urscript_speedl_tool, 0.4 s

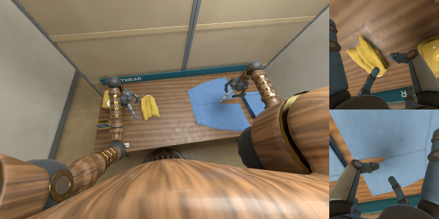R 563 780 547, 0 100 0, -63 0 78, 45, tips 0 -33 179, 146 0 157, 0 32 179, -146 0 158. L -282 818 466, 13 99 2, -91 13 -40, 49, tips 0 34 179, 146 0 158, 0 -35 179, -137 0 165. Base. Camera 969, 0 89 45, 100 0 0

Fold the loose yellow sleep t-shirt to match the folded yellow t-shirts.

speedl(in_tool([-0.001, 0.001, 0.001, 0.00, 0.00, 0.00]), a=5) # right
rq_move(195) # right
set_thumb([0.000, 0.000, 0.000]) # right
set_index([0.000, 0.000, 0.000]) # right
set_middle([0.000, 0.000, 0.000]) # right
set_ring([0.000, 0.000, 0.000]) # right
speedl(in_tool([0.023, -0.069, 0.009, 0.01, 0.00, -0.02]), a=5) # left
rq_move(191) # left
set_thumb([0.000, 0.000, 0.000]) # left
set_index([0.000, 0.000, 0.000]) # left
set_middle([0.000, 0.000, 0.000]) # left
set_ring([0.000, 0.000, 0.000]) # left
set_base([0.007, 0.075, -0.005])
